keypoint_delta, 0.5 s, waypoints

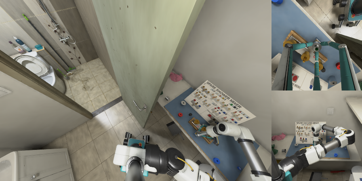R 565 895 81, 0 100 0, -73 0 69, 31, tips 0 -22 198, 19 11 198, -19 11 198. Base. Camera 1832, -1 86 51, 100 1 0

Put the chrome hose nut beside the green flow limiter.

R500500501480500479523501520t500497500i503502500m498501500 B500500500
